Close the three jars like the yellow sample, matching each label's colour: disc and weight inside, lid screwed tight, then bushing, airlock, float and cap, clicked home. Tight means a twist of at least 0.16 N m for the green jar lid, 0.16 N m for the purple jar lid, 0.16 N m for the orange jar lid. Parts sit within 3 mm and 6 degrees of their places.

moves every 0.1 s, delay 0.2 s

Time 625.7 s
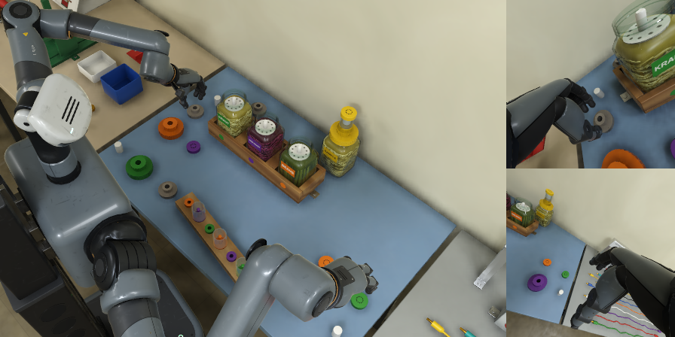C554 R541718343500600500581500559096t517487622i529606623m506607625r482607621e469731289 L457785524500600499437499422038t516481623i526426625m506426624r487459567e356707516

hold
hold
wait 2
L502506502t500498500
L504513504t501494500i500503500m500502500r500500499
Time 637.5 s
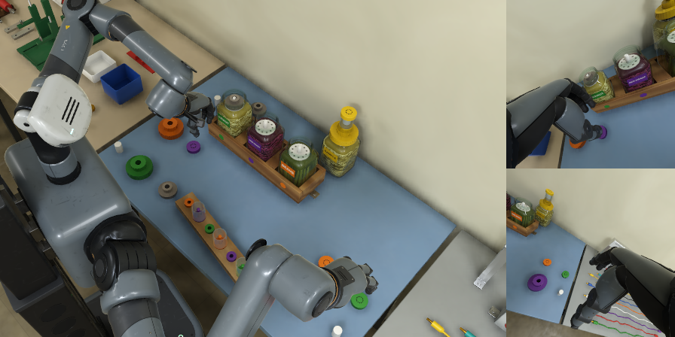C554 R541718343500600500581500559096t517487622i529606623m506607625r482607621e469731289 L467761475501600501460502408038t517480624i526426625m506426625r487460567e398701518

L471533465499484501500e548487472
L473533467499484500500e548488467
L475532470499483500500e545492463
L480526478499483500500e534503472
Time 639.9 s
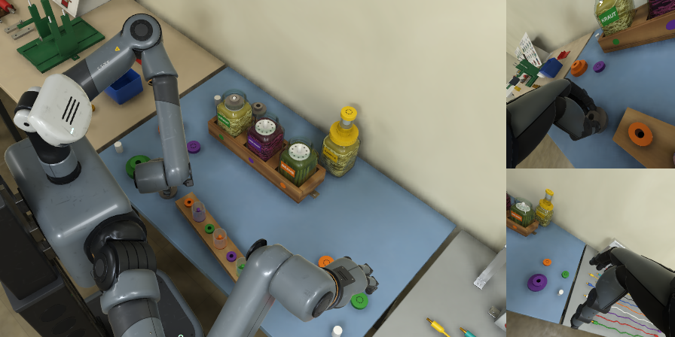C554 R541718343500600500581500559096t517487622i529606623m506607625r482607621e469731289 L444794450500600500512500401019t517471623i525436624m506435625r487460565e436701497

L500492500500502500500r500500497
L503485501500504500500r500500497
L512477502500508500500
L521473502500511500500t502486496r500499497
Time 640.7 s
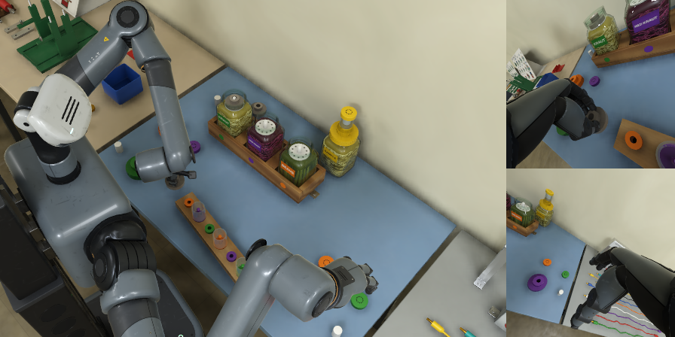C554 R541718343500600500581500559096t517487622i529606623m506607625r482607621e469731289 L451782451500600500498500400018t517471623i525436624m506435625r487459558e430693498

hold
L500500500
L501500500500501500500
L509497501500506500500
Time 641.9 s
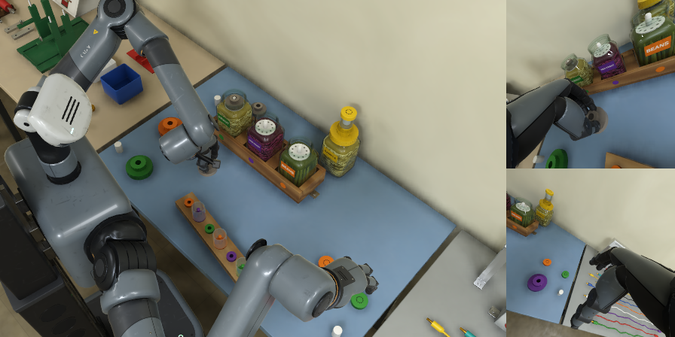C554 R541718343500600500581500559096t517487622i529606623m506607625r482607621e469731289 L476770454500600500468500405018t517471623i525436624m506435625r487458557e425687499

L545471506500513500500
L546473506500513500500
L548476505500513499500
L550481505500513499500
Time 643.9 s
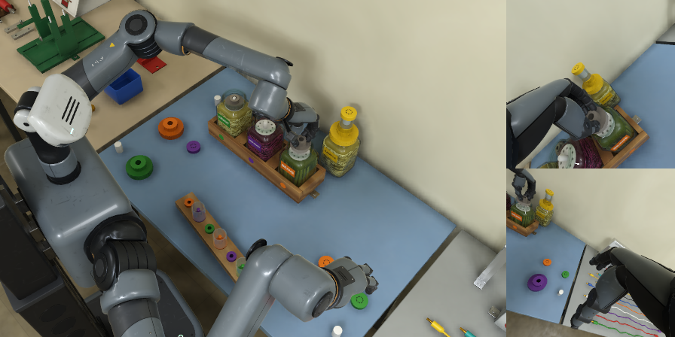C554 R541718343500600500581500559096t517487622i529606623m506607625r482607621e469731289 L535754461501600501420501440018t517471623i525436624m506435625r487458557e438695491

L500507500t501489498i500505499m500507498
Lt500496499i500502499m500502499
Lt500501500i500499500m500499500
hold
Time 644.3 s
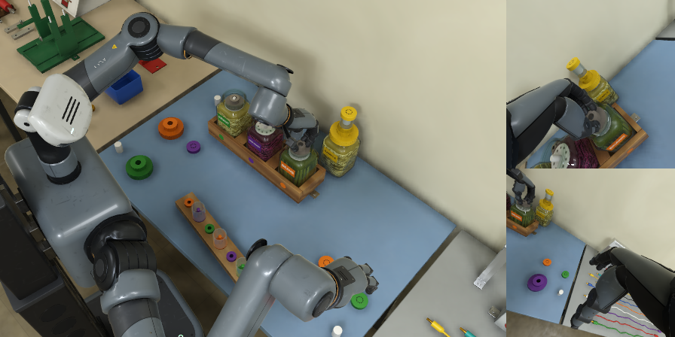C554 R541718343500600500581500559096t517487622i529606623m506607625r482607621e469731289 L535759461501600501420501440019t517471623i525436624m506435625r487458557e438697492

Lt500501500i500498500m500498500
Lt500502500i500497500m500498500
Lt500503500i500497500m500497500
Lt500504500
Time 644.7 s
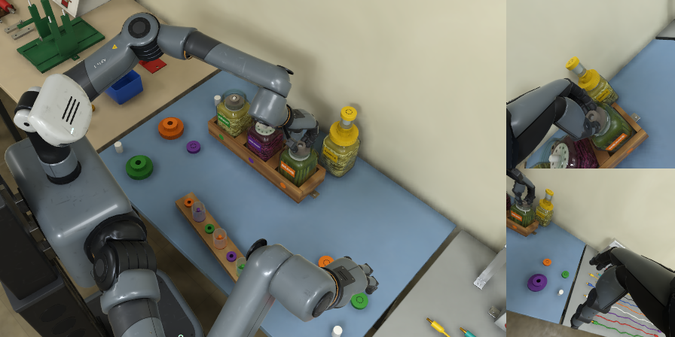C554 R541718343500600500581500559096t517487622i529606623m506607625r482607621e469731289 L535759461501600501420501440022t517473623i525434624m506433625r487458557e438697492

hold
L499496500t500505500m500498500
L499488500500499500500
L498482503500495499500t501510500i500495500m500494500r500501503
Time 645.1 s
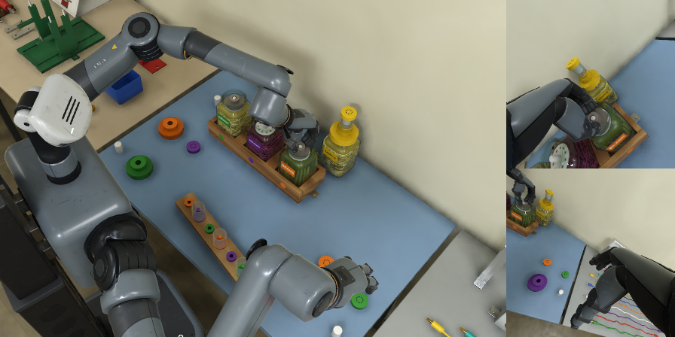C554 R541718343500600500581500559096t517487622i529606623m506607625r482607621e469731289 L535759461501600501420501440025t517473623i525432625m506432625r487458557e438697492

L496480510500488499500t500505500m500496500r500501505
L492481519500483500500t500502501m500497500r500502506e496486496
L488483529500481500500i500498500r500501506
L486486536500481500500r500500505
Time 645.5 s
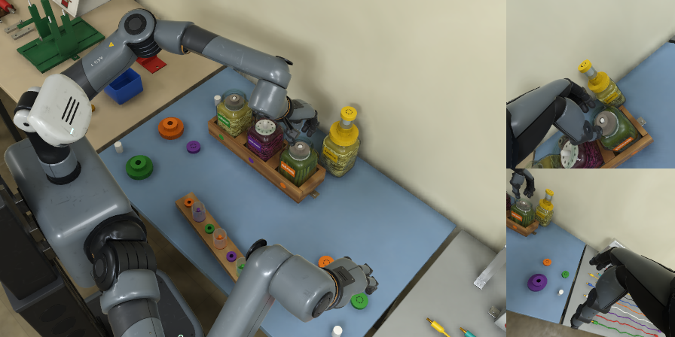C554 R541718343500600500581500559096t517487622i529606623m506607625r482607621e469731289 L534751464502600501428502431038t517481623i526427625m506426625r487459560e437694491

L485490540500482500500r500500503
L484495541500482500500
L484500541500481501500
L485506540500481501500
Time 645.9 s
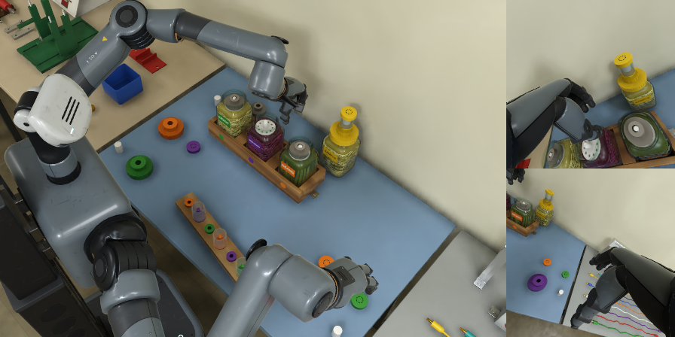C554 R541718343500600500581500559096t517487622i529606623m506607625r482607621e469731289 L528746480502600501450502413038t517481624i526426625m506426625r487460566e433689493

L485510539500482500500
L485515538500482500500
L486519537499482500500
L487524535500481500500
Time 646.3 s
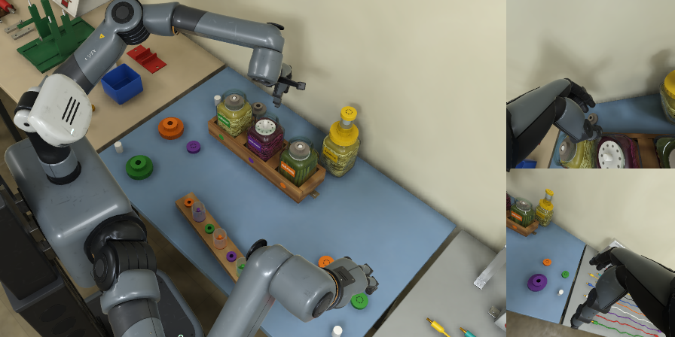C554 R541718343500600500581500559096t517487622i529606623m506607625r482607621e469731289 L520750499501600501480501402038t517481624i526426625m506426625r487460566e428691499

L488528532500481500500
L489530529500482500500
L489532527500482500500
L490535525500482501500
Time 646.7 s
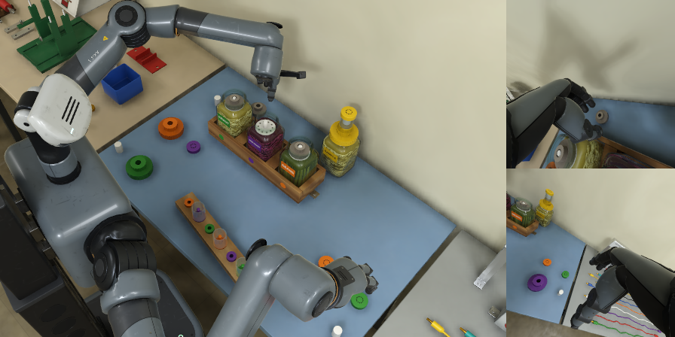C554 R541718343500600500581500559096t517487622i529606623m506607625r482607621e469731289 L515760512501600501505501400038t517481624i526426625m506426625r487460566e428695501

L491537523499482500500
L493536520499481500500
L494533516500481500500
L495527512500482500500
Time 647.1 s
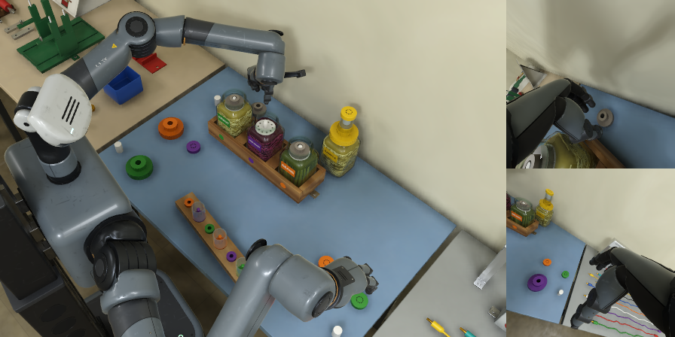C554 R541718343500600500581500559096t517487622i529606623m506607625r482607621e469731289 L511775523500600500532500405038t517481624i526426625m506426625r487460566e431704502

L496521509500482500500
L498513506500486500500
L499506502
L500501500500499500500
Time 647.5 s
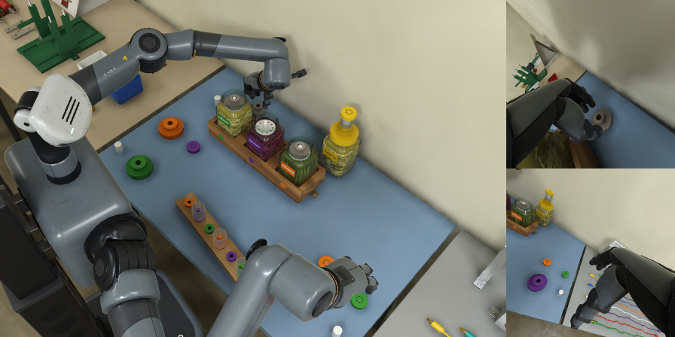C554 R541718343500600500581500559096t517487622i529606623m506607625r482607621e469731289 L509786528500600500557500418038t517481624i526426625m506426625r487460566e437714500

hold
hold
L499507503t500497500m500501500
L498513505t500493499i500503500m500503499r500500499
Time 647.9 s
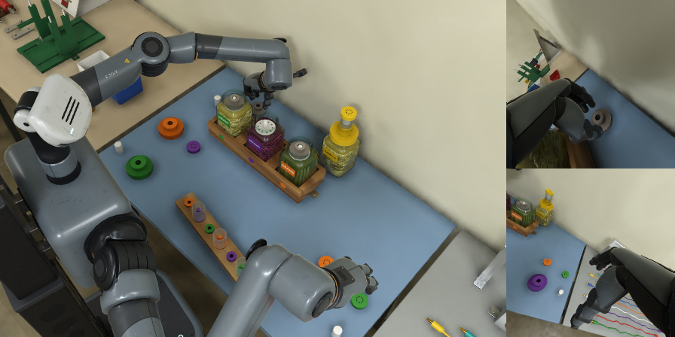C554 R541718343500600500581500559096t517487622i529606623m506607625r482607621e469731289 L509787528500600500560500420038t517481624i526426625m506426625r487460566e438716498

L498515504t500495500i500505500m500505500r500500501
L499513502t500495500m500505500r500500501
L499509501t500496500i500505500m500504500
L499504500t500496500i500505500m500505500
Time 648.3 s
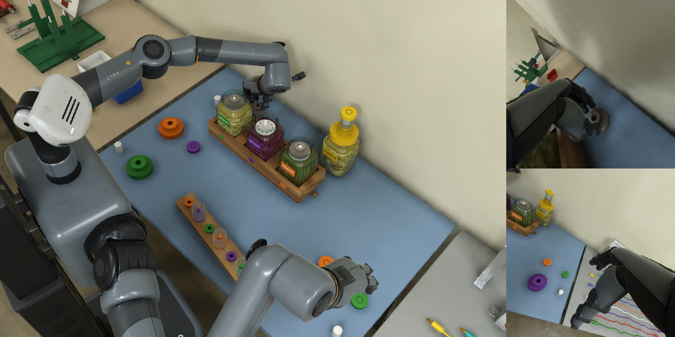C554 R541718343500600500581500559096t517487622i529606623m506607625r482607621e469731289 L508793529500600500559500420028t517475624i526430625m506431624r487460567e438719498

Lt500496500i500505500m500505500
L500500500500499500500t500501500i500501500m500505500
Lt500497499i500501500m500501500
L500500500500500500500t501490497i500504498m500502498r500500498
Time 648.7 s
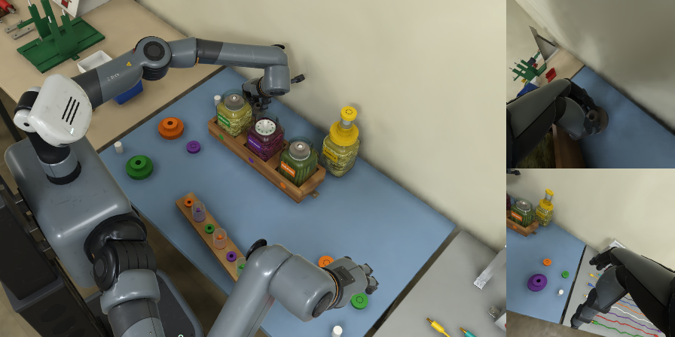C554 R541718343500600500581500559096t517487622i529606623m506607625r482607621e469731289 L508794529500600500560500420022t517473624i525434625m506435625r487460567e438720498

Lt501487496i500505498m500503498r500500497
Lt500490498i500504499m500503499r500500497
Lt500490498i500506499m500504499r500500497
L500497500500501500500r500500497
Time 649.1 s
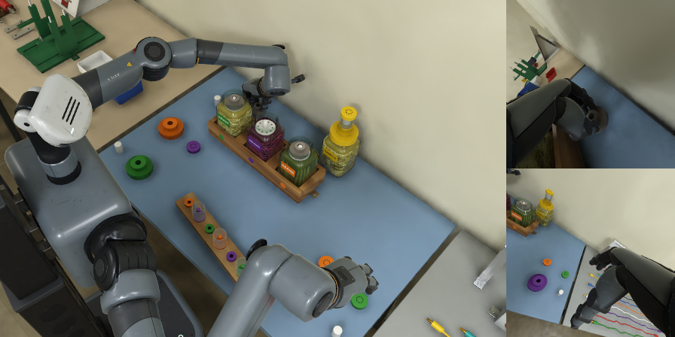C554 R541718343500600500581500559096t517487622i529606623m506607625r482607621e469731289 L508794529500600500560500420020t517471623i525434624m506435624r487460564e438720498

L500489500500502500500t501490497m500505498r500500497
L500481500500504500500t502489497i499507498r500500497
L500473498500507500500m500506498r500500497
L500469497500508500500t502488497
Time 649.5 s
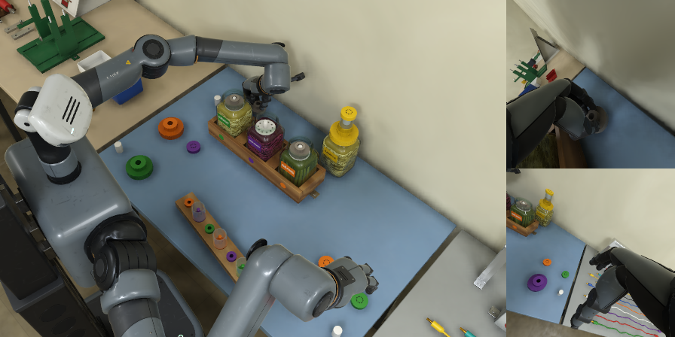C554 R541718343500600500581500559096t517487622i529606623m506607625r482607621e469731289 L508791530500600500558500419020t517471623i525434625m506435624r487460561e438718499

L499480498500506500500t501486496i499508498m500506498r500499498
L500493499m500507498
L500500500r500499499
Lr500499499
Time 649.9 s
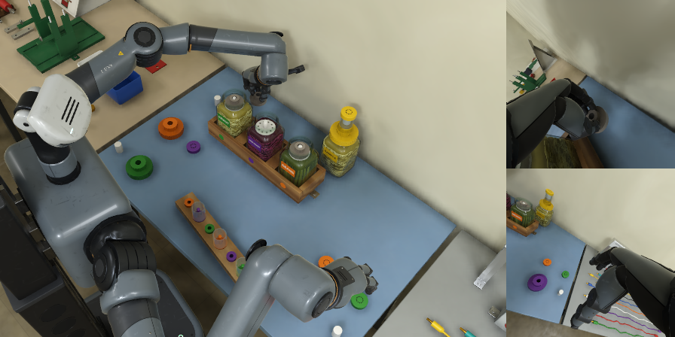C554 R541718343500600500581500559096t517487622i529606623m506607625r482607621e469731289 L508782529500600500550500413019t517471623i525434624m506435624r487459558e434711501

L500498500r500499499
L500490499500505500500
L500479498500510500500
L500466495500512500500
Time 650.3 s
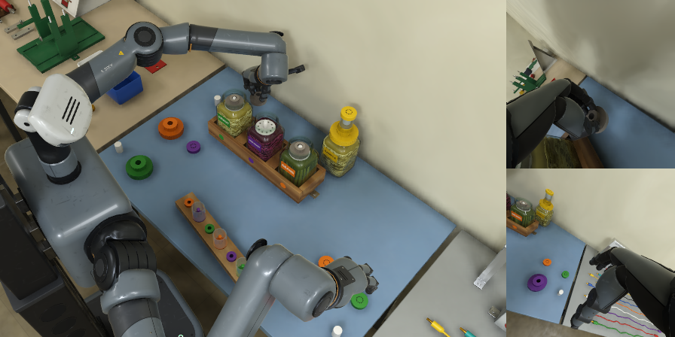C554 R541718343500600500581500559096t517487622i529606623m506607625r482607621e469731289 L508781529500600500549500413019t517471623i525434624m506435624r487458557e434711502

L500456491500513500500
L501452482500513500500
L502455473500513500500
L503462464500512500500
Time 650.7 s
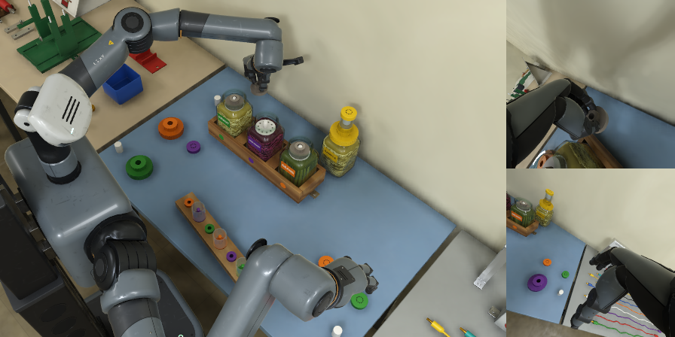C554 R541718343500600500581500559096t517487622i529606623m506607625r482607621e469731289 L508765526500600500532500405019t517471623i525434624m506435625r487458557e429702504

L504471457500512500500
L505481451500513500500
L505490448500513500500
L505498448500512500500
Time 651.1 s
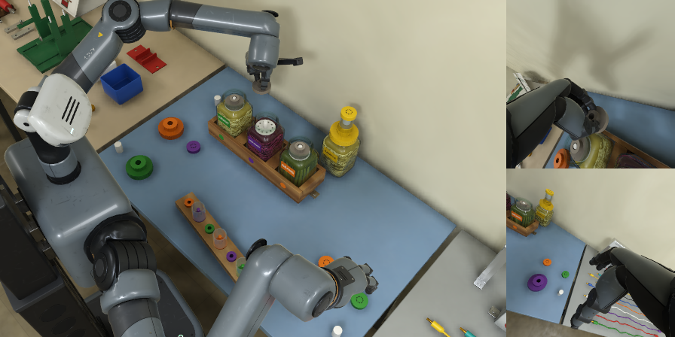C554 R541718343500600500581500559096t517487622i529606623m506607625r482607621e469731289 L510750509501600500513500401019t517471623i525434624m506435624r487458557e426692502

L505502452500512500500
L504505463499513501500
L502504475499512501500
L500503488499507500500
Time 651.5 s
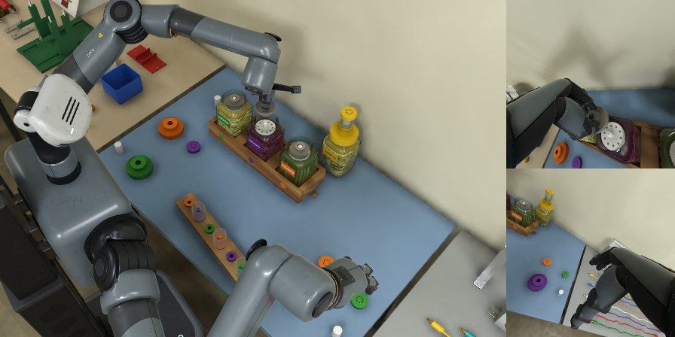C554 R541718343500600500581500559096t517487622i529606623m506607625r482607621e469731289 L512749487500600501494501400019t517471623i525434624m506435624r487458557e428689498

L500500497
hold
L500500500500500500500
hold
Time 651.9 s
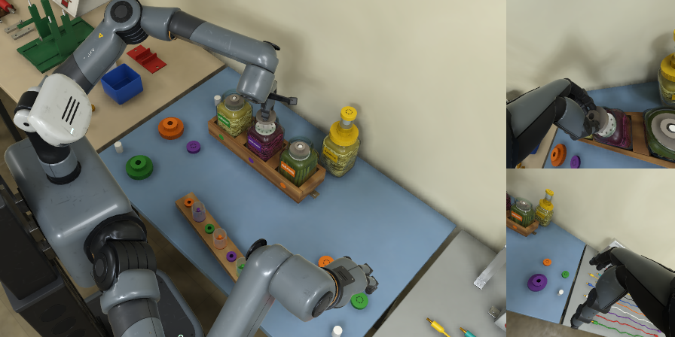C554 R541718343500600500581500559096t517487622i529606623m506607625r482607621e469731289 L513750483500600500485500401019t517471623i525434624m506435624r487458557e429689497

L500502500501500501500
L500505501502500501500
L501508501
L500511501e504501497
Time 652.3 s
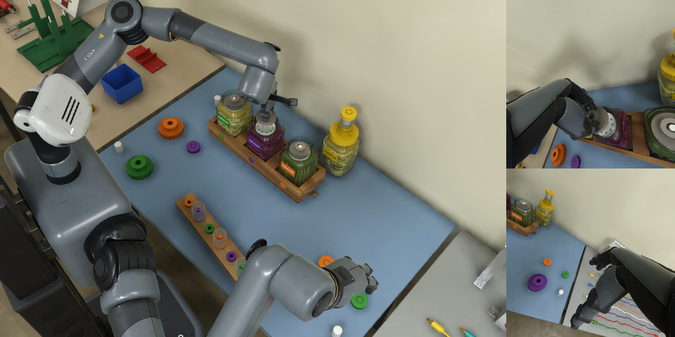C554 R541718343500600500581500559096t517487622i529606623m506607625r482607621e469731289 L513751483499600501485501401019t517471623i525434624m506435624r487458557e429689497

L500513500
L500512499500500500500
L499509500
L500506501t502489497i499506498m500505497
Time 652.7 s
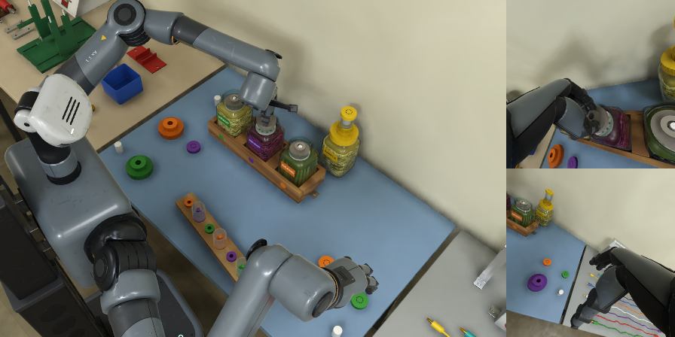C554 R541718343500600500581500559096t517487622i529606623m506607625r482607621e469731289 L513756483499600502485501401019t517471623i525434624m506435625r487458557e430690496

L500503501t501496499i500502499m500502499
L500501500t500501500i500499500m500499500
Li500499500
Lt500502500i500498500m500498500
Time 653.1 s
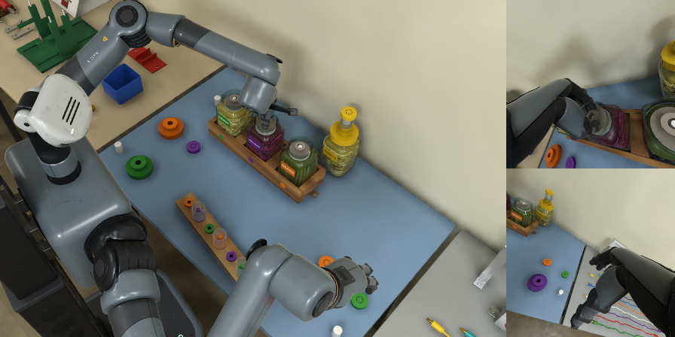C554 R541718343500600500581500559096t517487622i529606623m506607625r482607621e469731289 L513759483499600502485501401020t517471623i525434624m506435624r487458557e431691496

Lt500502500i500498500m500497500
Lt500503500i500497500m500497500
Li500498500m500497500r500501503
Lt500505500i500498500m500496500r500501505
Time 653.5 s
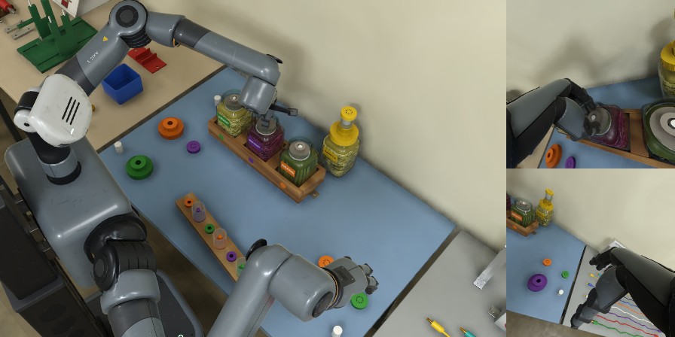C554 R541718343500600500581500559096t517487622i529606623m506607625r482607621e469731289 L513759483499600502485501401025t517473623i526431624m506432624r487458557e431691496

L500499500t499506500i500498500r500501505
L500498500t499507501i500497501m500496501r500501506
L500497500r500501505
Lt500507501m500497501
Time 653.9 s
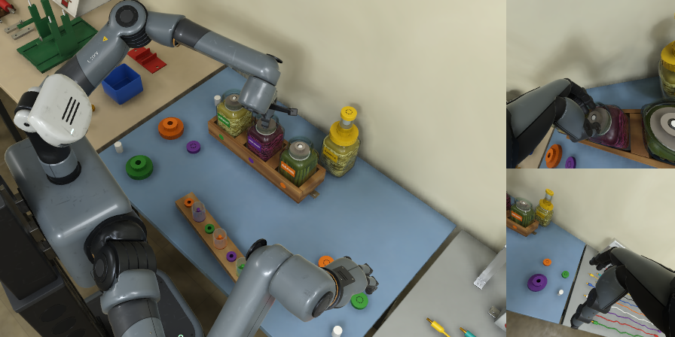C554 R541718343500600500581500559096t517487622i529606623m506607625r482607621e469731289 L513758483499600502485502401028t517474623i526431624m506430624r487459562e431691496

Li500498500
Lm500500499r500500501
Lm500501500
Lt499506500
Rr500499500
Rr502480501
Rr504449488 Lt499506501
Rr505438458
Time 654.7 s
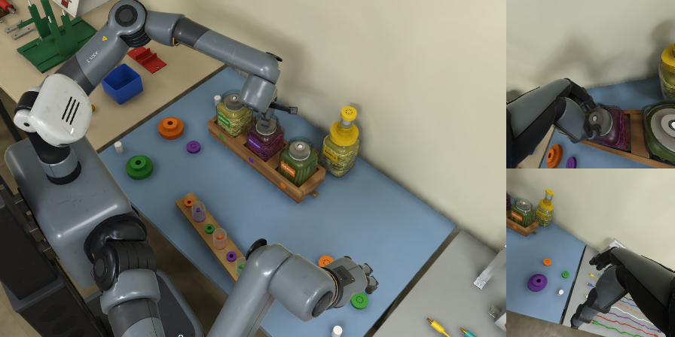C554 R541718343500600500581500559096t517487622i529606623m506607625r482607621e469731290 L513758483499600502485501401032t517477623i526428625m506428625r487460567e431691496

Rr503459449
Rr500486462
hold
Rr500500495 Lt499507501
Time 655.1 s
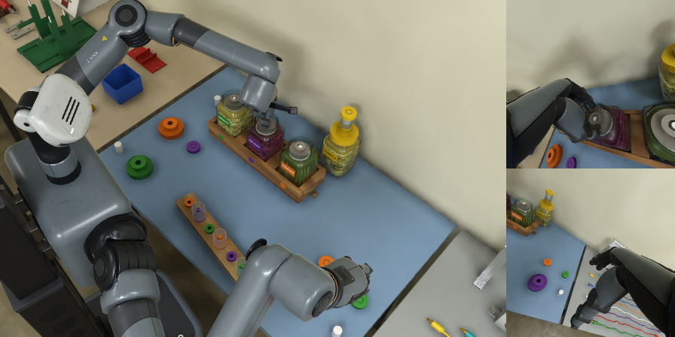C554 R541718343500600500581500559096t517487622i529606623m506607625r487541583e469731289 L513758483499600502485501401032t517478623i526428625m506428625r487460567e431691496

R500500501500499500500t500503501i500498501m500497500r500500498 L499500499i500499500
R499503507500492500500t500505501i500496501m500495500 L499493499
R498507514500484500500t500505501m500495500 L497484500
R497518520500481500500t500504501i500495500m500495500 L488478507t499504500
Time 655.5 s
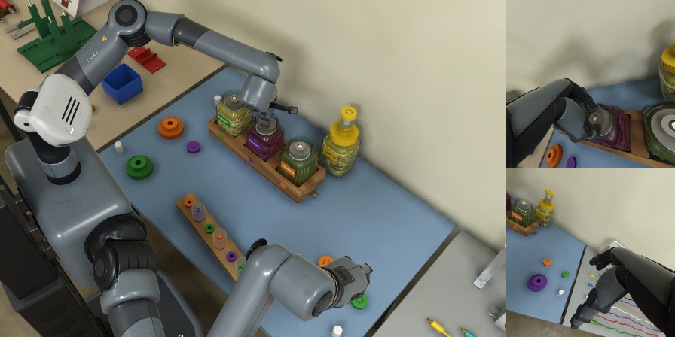C554 R541718344500600500580500560096t517488622i529605624m506605625r487540567e469731290 L513757483499600502485501401033t517478624i526428625m506428625r487460567e431690496

R497529523500481500500t500506501i500497500m500498500r500500499 L478477516t500497500i500501500
R496537523501481500500t500512502i500495501m500496500r500500497 L467480523t501495499
R497541522501481500500t500501500i500500501m500499500r500501500e494510499 L459484529
R498544520500481499500t500496499i500501500r500500501 L456487530t501497500
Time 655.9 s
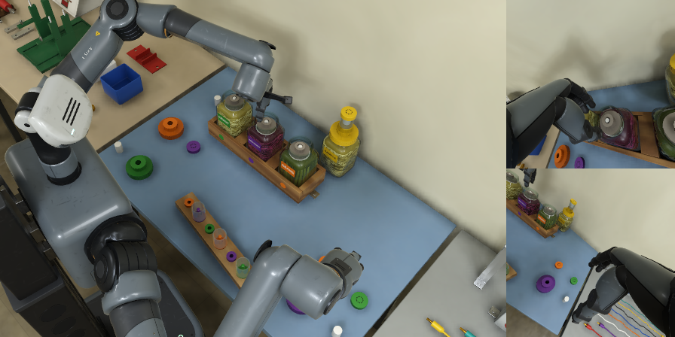C554 R540726351500600499563500578089t517494624i528599625m506600625r487540567e470733290 L508749486499600502485502401038t516483624i526428625m506428625r487460567e425687499

R498545517500481499500 L456489530500499500500t500499500
R498545515501481500500 L457491530
R498545515501481500500t500499500e500505501 L456493530
R498545514500481500500 L456494531
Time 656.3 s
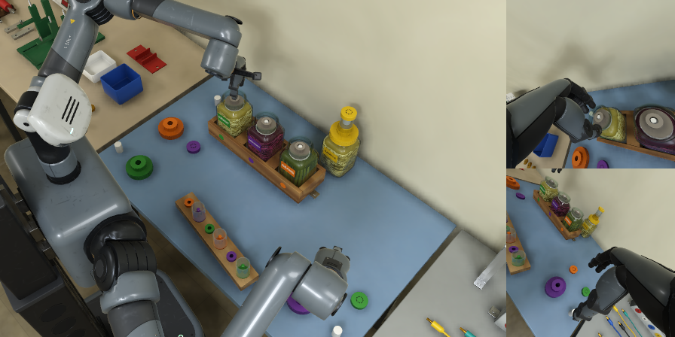C554 R539745360500600499537500593087t517495624i528599625m506599625r487540567e468738290 L489743499500600502486501401033t517478624i526428625m506428625r487460567e404684509

R498546513500481500500 L456495531
R498546514500481499500 L456496531
R498545513500481499500e510501504 L456497530499500500500
R499543512500482500500e513499505 L456497530
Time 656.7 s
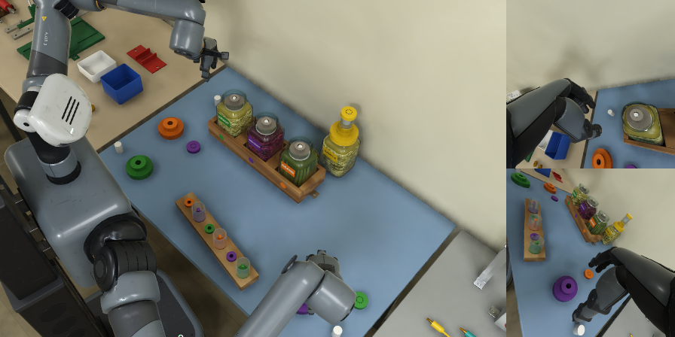C554 R538765366500600500508500600089t517494623i528599625m506599625r487540567e470740291 L470740512500600501486501401033t517478624i526428625m506428625r487460567e381686514

R499539511500481500500e516499507 L455497531
R499530508501481499500e518498509 L456497531
R499520506501483499500 L456498530
R500510503500489500500 L457499529
